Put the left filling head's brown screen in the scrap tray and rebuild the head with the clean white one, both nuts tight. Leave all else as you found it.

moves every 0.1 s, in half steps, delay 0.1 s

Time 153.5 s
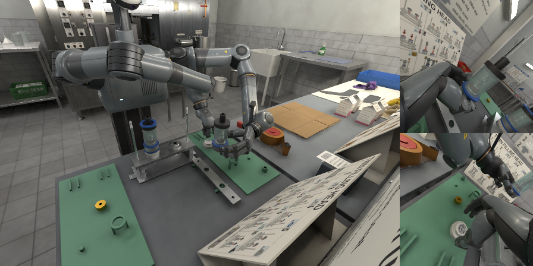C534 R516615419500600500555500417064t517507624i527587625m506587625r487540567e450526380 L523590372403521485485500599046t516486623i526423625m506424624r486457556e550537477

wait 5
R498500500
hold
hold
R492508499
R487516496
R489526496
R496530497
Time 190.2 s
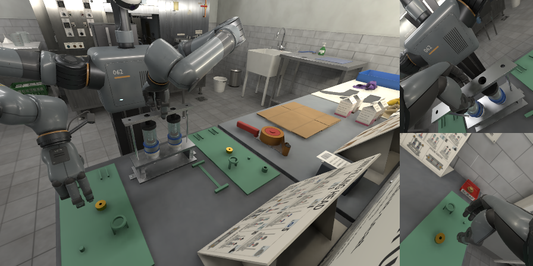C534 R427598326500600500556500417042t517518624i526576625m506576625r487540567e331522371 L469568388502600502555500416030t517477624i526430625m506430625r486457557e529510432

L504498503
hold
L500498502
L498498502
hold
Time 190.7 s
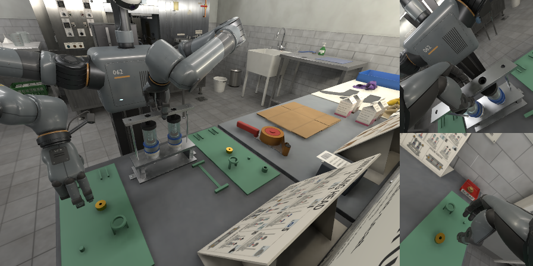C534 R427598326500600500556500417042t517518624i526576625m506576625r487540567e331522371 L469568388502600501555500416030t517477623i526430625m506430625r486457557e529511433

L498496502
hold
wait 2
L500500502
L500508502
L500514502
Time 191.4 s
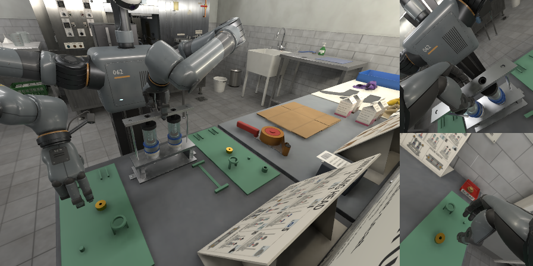C534 R426598326500600500556500417042t517518624i526576625m506576625r487540567e331522371 L469569388502600501555500416030t517477623i526430625m506430625r486457557e529511432

L500514502
L500512500
L500510500
L500504502
hold
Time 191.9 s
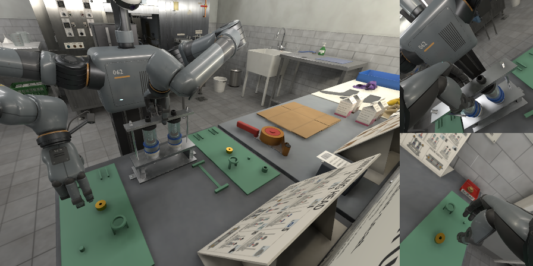C534 R427598326500600500556500417042t517518624i526576625m506576625r487540567e331522371 L469574388502600502555500417030t517477623i526430625m506430625r486457557e530513432

hold
hold
L500496500
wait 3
L498500502t501488498i500507499m500505499
Lt500499500i500501500m500501500
Lt500501500i500499500m500499500
Lt500501500i500498500m500498500
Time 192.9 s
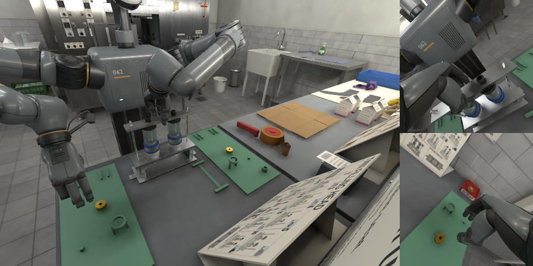C534 R426598327500600500556500417042t517518624i526576625m506576625r487540567e331522371 L469574388501600501555500417032t517479624i526430625m506430625r486457557e530513432

Lt500501500i500498500m500498500
Lt500502500i500497500m500497500
Lt500505500i501494500m500495500r500501504
Li500496500r500501505
Lt500502500r500501505
Lr500501505
Li500500499r500501505
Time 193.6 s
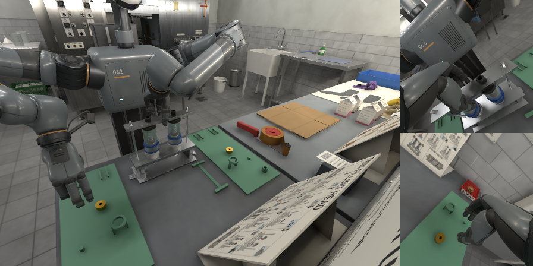C534 R426598327500600500556500417042t517518624i526576625m506576625r487540567e331522371 L469574388502600501555500416044t517484624i526423625m506423625r487458561e530513432

Lr500501504
hold
hold
L502486500
L502472500
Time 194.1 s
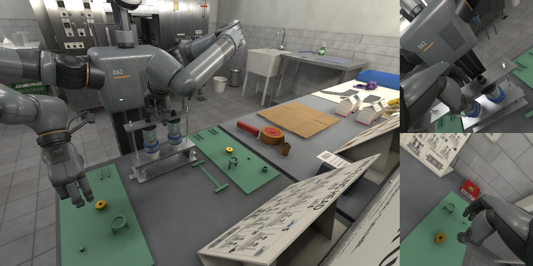C534 R426598327500600500556500417042t517518624i526576625m506576625r487540567e331522371 L469574388502600501555500416043t517483624i526423624m506423625r487460566e530513432

L500454500e494476509
L504444503500498500500
L518450511500488500500
L537464521500476500500
L562478531498460502500
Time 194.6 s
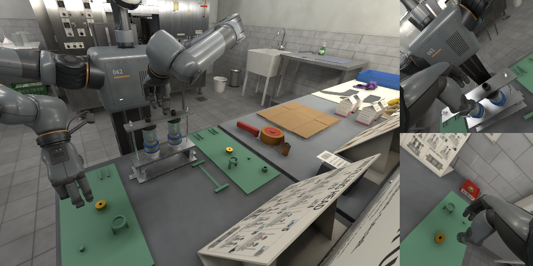C534 R426598326500600500556500417042t517518624i526576625m506576625r487540567e331522371 L471563389502600501558500419044t517483624i526423624m506423625r487460566e530508436

L581490536498448502500
L587498536500440502500
L582500529500438500500
L578502520500438500500
L575504513500440500500e509510589
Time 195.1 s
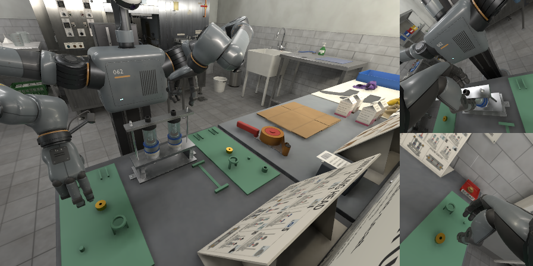C534 R427598327500600500556500417042t517518624i526576625m506576625r487540567e331522371 L491560397500600500589500455044t517483624i526423624m506423625r487460566e542510462

L575504513500440500500e504512584
R500500500500502500500 L576504515500438500500e500516581
R499502504500508500500 L575514515500438498500e497518577
R501508508500514500500 L573524515500440498500e492518572
R502516513500528500500 L571544514500440500500
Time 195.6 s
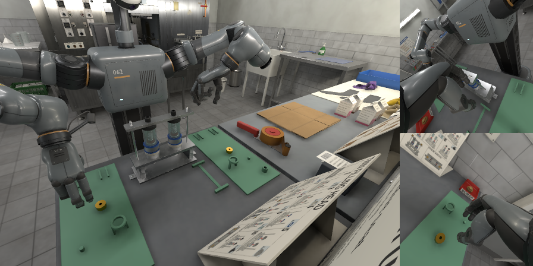C534 R426598327500600500553500415042t517518624i526576625m506576625r487540567e331522370 L511562401500600500599500511044t517483624i526423624m506423625r487460566e543514485

R501524518500542500500 L565564513500442500500
R502528521500552500500 L556582514500448500500
R502530523500554500500 L551590513500454498500
R502530523500554500500 L549596513500454498500
R500530520500548500500 L545596512500454500500
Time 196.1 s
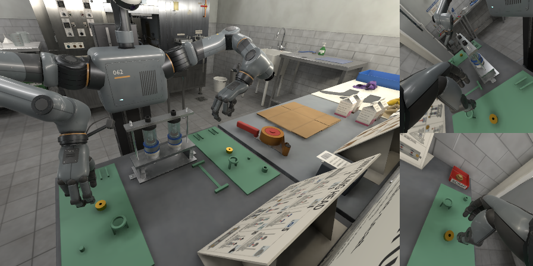C534 R427604332500600500518500402042t517518624i526576625m506576625r487540567e338526362 L528580404500600500581500559044t517483624i526423624m506423625r487460566e541520500

R501536516500536500500 L542598513498458500500
R500538510500522502500 L537596510498464498500
R499536504500510502500 L523592506500476498500
R500528500 L510584504500490498500
R500514500 L502562500
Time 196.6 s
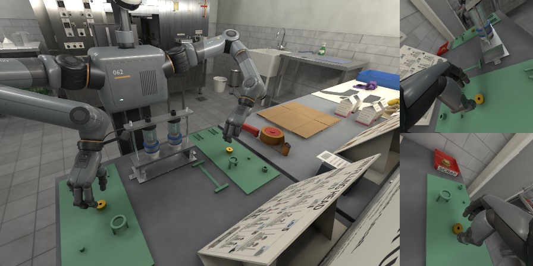C534 R427614335500600500489500401042t517518624i526576625m506576625r487540567e347533353 L538606407500600500556500583044t517483624i526423624m506423625r487460566e541524503

L500538500e509502483
L498516500e504496490
hold
hold
R500500500
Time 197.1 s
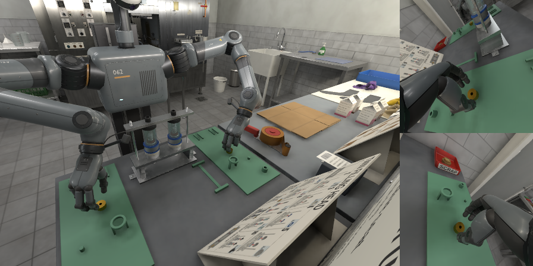C534 R427615335500600500489500401042t517518624i526576625m506576625r487540567e347534352 L539615407500600500555500584044t517483624i526423624m506423625r487460566e542525500

hold
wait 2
R500510500 L500508502
R500518500 L500516502
R500526500 L502524500
R498530500 L502526500
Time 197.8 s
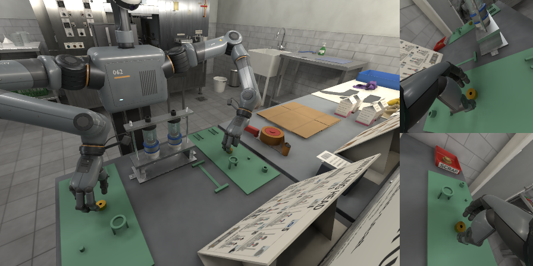C534 R427617335500600500489500401042t517518624i526576625m506576625r487540567e348535352 L538617407500600500555500583044t517483624i526423624m506423625r487460566e543526499

R498530500 L500524500
R500522500 L500518500
R500512500 L500510500
hold
L500500500
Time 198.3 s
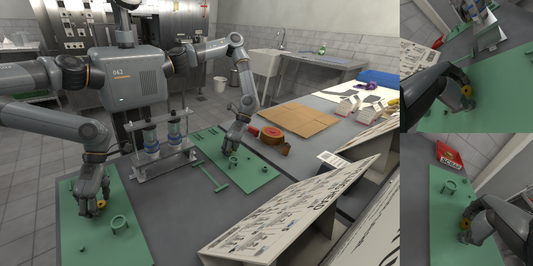C534 R427624335500600500489500401042t517518624i526576625m506576625r487540567e349538350 L539622407500600500555500583044t517483624i526423624m506423625r487460566e544527497

hold
Rt500503500i500497500m500497500 Lt500497500i500502500m500504500
Rt500505500i500495500m500495500 Lt500494500i500505500m500506500
Rt500505500m500495500
Rt500505500i500495500m500495500 Lt500495500i500504500m500506500
Rt500504500i500495500m500495500 Lt500495500i500504500m500506500
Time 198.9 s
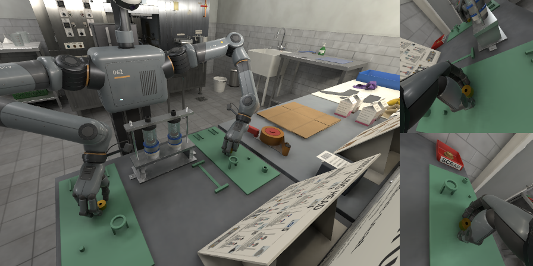C534 R427624335500600500489500401033t517522624i526571625m506571625r487540567e349538351 L539622407500600500555500583034t517478624i526428624m506428625r487460566e544527497

Rt500504500i500495500m500495500 Li500504500m500506499
Rt500505500i500495500m500495500 Lt500495499i500504500m500506499
Rt500505500i500499500m500495500 Lt500495500i500504500m500506500
Rt500499500i500501500m500495500 Lt500500499i500504500m500501500
Rt501504499i500497499m500498499 Li500499500m500501500
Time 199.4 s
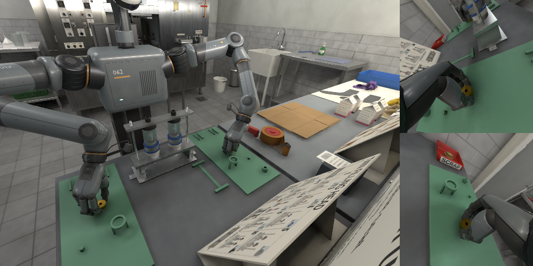C534 R427624335500600500489500401024t517526624i525567625m506565625r487540567e349538351 L539622407500600500555500583024t517474624i525433625m506435625r487460566e544527497

Rt501510497i499493498m500496498r500500498 Lt500493498i500502499m500503498
Rt501514497r500500497 Lt501487497i500504499m500506498r500500497
Rt500511497i500495499 Lt501485497i500506499
Rt501511497i500494499m500496498r500500497 Lm500507498
Rt501511497m500495498r500500497 Li499507498m500507497r500500497
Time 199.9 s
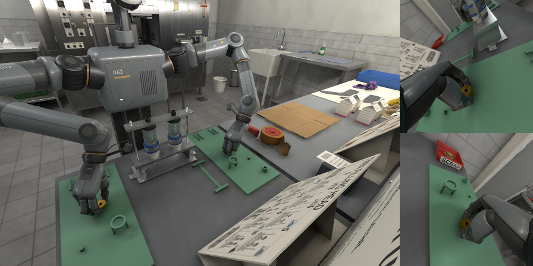C534 R427624335500600500489500401022t517527623i525566625m506565625r487540564e349538351 L539622407500600500555500583022t517473623i525433625m506435625r487459564e544527497

Lm500508497
Rt501511497r500500497 Lr500500497
R500498500t501512497i499493498r500500497 L500498500t501490498i500505499m500506498r500500497
R500488500m500494498 L500488500
R500476500r500501497 L500474500r500499497
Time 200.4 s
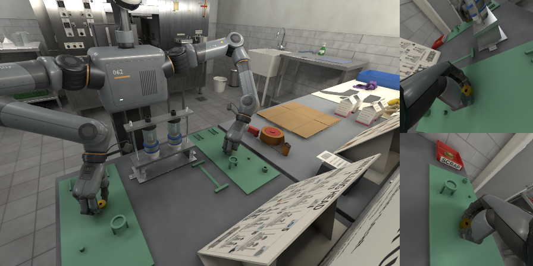C534 R427624335500600500489500401022t517527623i525566625m506565624r487540560e349538351 L539622407500600500555500583022t517473623i525434624m506436625r487459560e544527497

R500456502t501513497e490474508 L500454502
R500436502e485464514 L500434502
R499416504t501515496i499492498m500493497r500501499e482460519 L496414499t501488497r500499499
R501404506 L492402499t501486496i500506498m500507497
R506400513t502515496r500502499 L482398497t501485496i499507498m500508497r500499499
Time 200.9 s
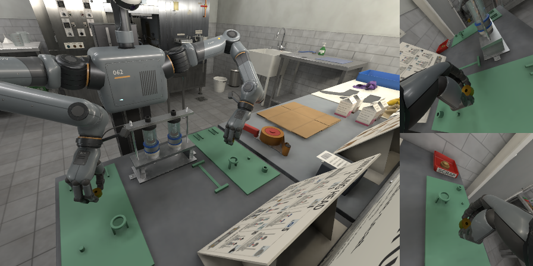C534 R427607336500600500489500401022t516527623i525566625m506565624r487541557e346531354 L538605407501600500555500583022t517473623i525434624m506436625r487458557e541524503

R509398520 L470398495500500502500
R513400529 L461402493
R518402534 L457404492
R520406536 L455404492
R520406536 L453404492
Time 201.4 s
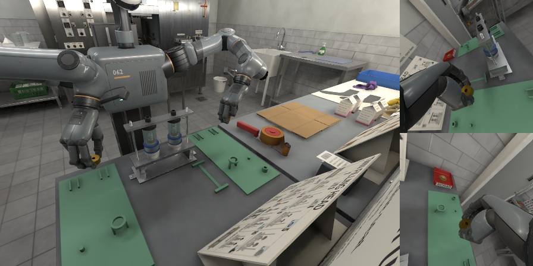C534 R431580342500600500489500401022t517527623i525566625m506564624r486543556e345523357 L529579406500600500555500584021t517473623i525434624m506436625r486457556e536522510

R521408540 L447408491
R524414547e541472485 L443416492
R532432560e559468478 L426434493
R540452576e574458481 L412452493
R542474585e583446488 L404476493
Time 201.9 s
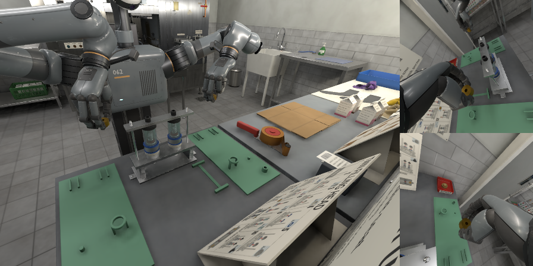C534 R438559356500600500489500401022t517527623i525566625m506564624r486543556e355516353 L512557404500600500555500584021t517473623i525434624m506436625r486457556e536520509

R542492583e581440500 L406492494
R535500569e568446508 L421500496
R524506549e549460513 L443504498
R512512526e525476508 L468512498
R505518509e508490503 L486518498
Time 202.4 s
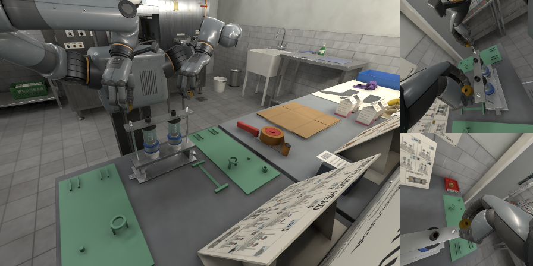C534 R447557373499600499489499401022t517527623i525566625m506564624r486543556e374502353 L492556403500600500555500583021t517473623i525434624m506436625r486457556e538516503

R500512500 L498512498
hold
hold
L500500502
hold
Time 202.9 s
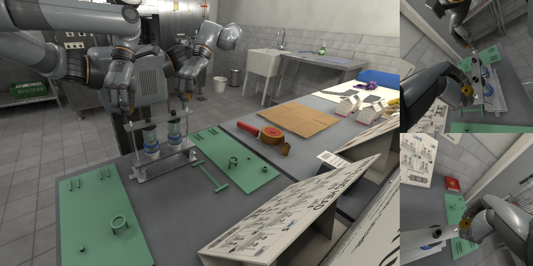C534 R447560374500600500489500401022t517527623i525566625m506564624r486543556e375501353 L491558403500600500555500584021t517473623i525434624m506436625r486457556e538516502

hold
hold
R498510500499500494500 L500508500
R496520501496500489500 L500520500
R496524501 L498524500
R498522500497500495500 L500524500
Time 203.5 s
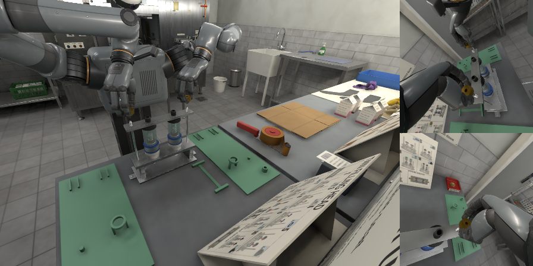C534 R447562374504600499489499401022t517527623i525566625m506564624r486543556e374502353 L491561403500600500555500584021t517473623i525434624m506436625r486457556e538517503

R500520500 L502520500
R500516500 L500516500
R500512500 L498512500
R500508500 L498510500
hold
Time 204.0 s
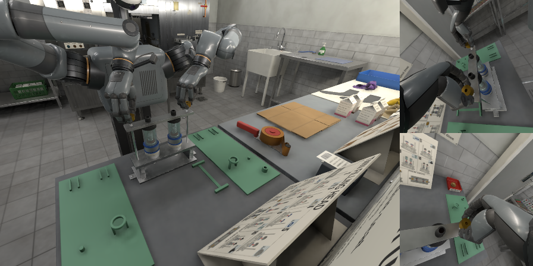C534 R447567373506600497489498401022t517527623i525566625m506564624r486543556e375503352 L491566402500600500555500584021t517473623i525434624m506436625r486457556e539517502

hold
R500500502
hold
hold
R500502500 L500502502
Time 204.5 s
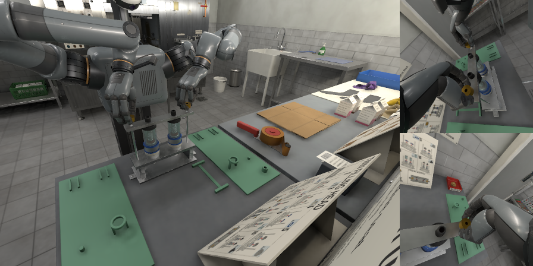C534 R447568373506600497489498401022t517527623i525566625m506564624r486543556e375504352 L491567402500600500555500584021t517473623i525434624m506436625r486457556e539517502

R500506500 L500506502
R500506500 L500508500
R500506502500504500500 L500508500500504500500
R500504502500522500500e526488503 L500504500500522500500
R500502502500546500500e546466516 L500500502500546500500
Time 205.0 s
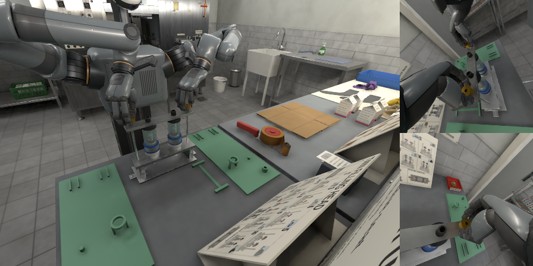C534 R447569373506600497488498401022t517527623i525566625m506564624r486543556e376504351 L491568402500600500556500583021t517473623i525434624m506436625r486457556e539518502

R502500502502578500500e564436538 L500500502502578500500e515486448
R499498504502604500500e571420559 L500500502502604500500
R499498504500616500500t501514497i499490497m500493498e566444550 L500502502500616500500
R499498504500618500500 L500500502498618502500
R499498504500618500500e533510496 L500500502500618500500
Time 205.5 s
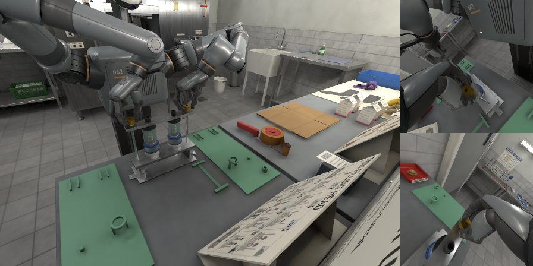C534 R447569373502600494423498437022t517527623i525566625m506565624r486543556e392490361 L491568402500600500598500522021t517473623i525434624m506436625r486457556e543515486

R499500504502618500500 L498502502500618500500
R499500504500616498500e495516485 L499500504500618500500e489492390
R499500504500616498500 L499500504500618500500
R499498506500618498500 L499500504498618498500
R499498504502618498500 L499500504498618500500e473492424
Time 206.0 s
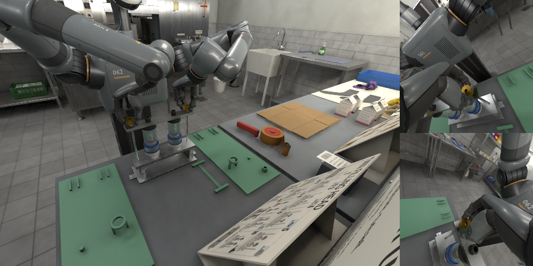C534 R447569373496600495408498540022t517527624i525565625m506564624r486543556e394494358 L491568402499600500564501423021t517473623i525434624m506436625r486457556e542513457

R499500504502616498500 L499500504500618500500e463468443
R499500504500618498500 L499500504500618498500e447430464
R499500504500618498500e395530496 L499500504498618498500e433402488
R499500504500618498500 L501500504498618500500e431398512
R500500502500616500500t501516496i500493498m500495498e380546513 L504500503500618500500e455432527
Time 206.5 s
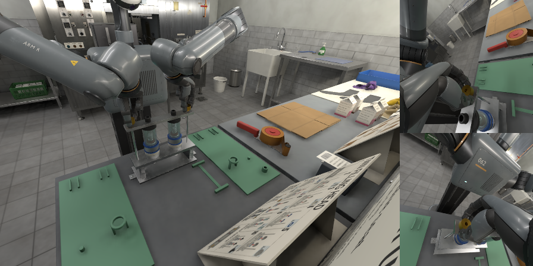C534 R447569373494600501495498600022t516526624i525565624m506563624r486543556e373499356 L491568402500600500460500408021t517473623i525434624m506436625r486457556e530500444

R502500502500616500500e380556524 L504500503502618502500
R500500502500618498500 L502500502502618502500
R500500502500614498500t503512497i500495498m500496498 L502500502500614500500t501488497i500504499m500506498e524498561
R502500502500590498500t501504499i500498499m500498499e429540536 L502500502500590500500t500496499i500502499m500502499
R502500500500564498500t500499500i500501500m500500499 L502502500500564500500t500501500i500499500m500499500
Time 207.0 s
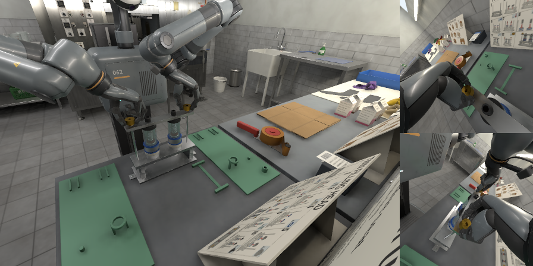C534 R447569373498600506586498551022t515526624i525565624m506565624r486543556e343511364 L491568402500600500400500493021t517473623i525434624m506437625r486457556e527491455

R500500500500534500500t500499500m500501500 L502502500500532500500t499501500i500499500m500498500
Rt500498500i500502500m500502500 L502500500500510502500t499502500i500498500m500498500
Rt501498500i500502500m500502500 Lt499502500i500497500m500497500
Rt501495500i501506500m500507500r500499502 Lt500505500i501495500m500493500r500501502
Rt502496500r500499505 Lt500505500m500493500r500501505
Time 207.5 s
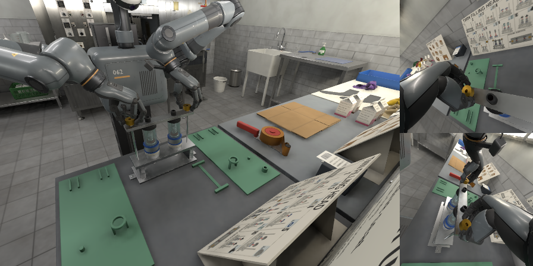C534 R447569374501600507597497523027t514523624i525567624m506567624r486543556e337515367 L491568402500600500403500523027t517477624i525432624m506434625r486457556e531493462

Rt502498500i500505500r500499505 L500500502t500503500r500503506
Rr500499505 Lr500502506
R500500498r500499505 Lt500499500r500501505
R500500498500488500500r500499504 L500500500500488500500r500500504
R500500500500468500500r500499504 L500500500500468500500
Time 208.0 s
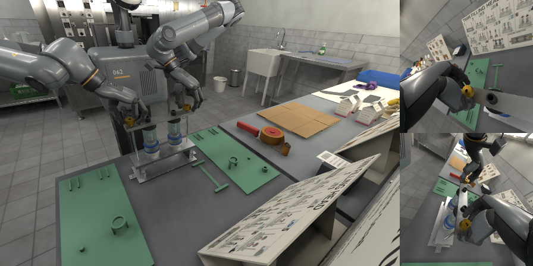C534 R447569373501600507597498524037t517520624i526573624m506573624r487541563e337515367 L491569402500600500403500523036t517480624i526428624m506427625r487460564e531493462

R500500500500438502500 L500500498500438500500e476488449
R502502500500406502500 L500500498500406498500r500500501
R504502501500388500500 L500500498500388498500e474498439
R504500501500382500500 L502502498500384500500
R504498503500382500500e613476459 L502500500500382500500e497512471
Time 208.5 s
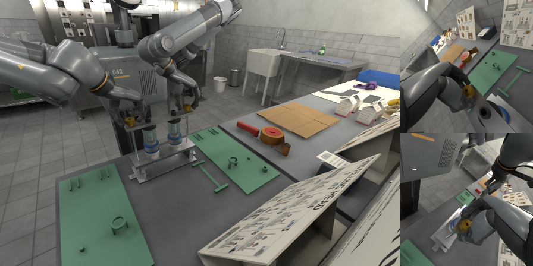C534 R447569373496600505562498578037t517520624i526573624m506573624r487540567e351509358 L491568402500600500409500458036t517480624i526428624m506427625r487460567e525491450

R503498505500382500500 L501500504500382500500
R501500504500382502500 L502498502500382500500
R500500502498382502500e606488488 L502500500500382500500e523514520
R500500500498382500500 L502500500500384500500
R500500502498382500500e578486508 L500500502498384500500
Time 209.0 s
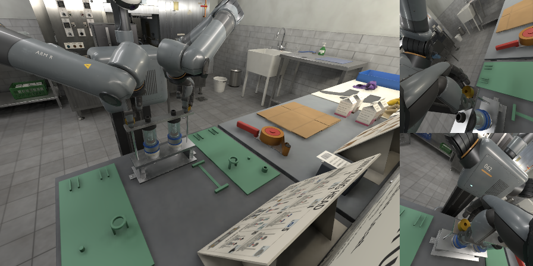C534 R447569374494600500458497591037t517520624i526573624m506573624r487540567e380505350 L491568402500600501497501400036t517480624i526428624m506427625r487460567e527495447

R498500502498382502500 L500500502498382500500
R500498502496382501500e550466525 L500498502498382500500e530512582
R500498502496382499500e533428553 L500498502498382500500e534524597
R498498502496382499500e511416565 L499498504498382500500e536540610
R496498501498382500500e488434555 L499500504498382500500
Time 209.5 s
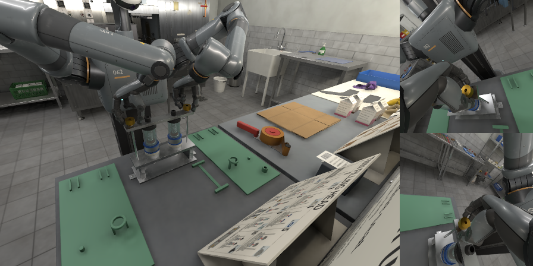C534 R448569374498600495400498504037t517520624i526573624m506573624r487540567e396497356 L491568402501600501587500451036t517480624i526428624m506427625r487460567e536499466

R496498499498382502500 L498500502498384500500e514548618
R496498497498384500500 L496498499498384500500
R497500495500386500500e425498499 L498498500498386500500
R496500497500398500500t500506500i500496500m500496500 L496498499498398500500t500495500i500504500m500505500
R498498502498422500500t500511500i499491500m500490500 L496498501498422502500t500489500i499509500m500511500
